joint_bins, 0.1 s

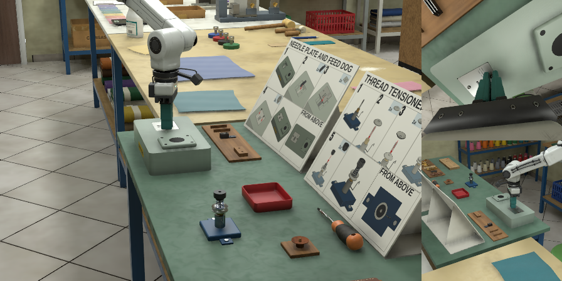R joints -48 87 120 101 -80 -62 142, 735 0 74, 0 1 -100, -33 -94 -1, 7. Torso joints 558. Camera 412 -1817 638, 23 92 -32, 97 -24 -1

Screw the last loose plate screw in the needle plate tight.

128 128 128 128 128 128 128 47 128
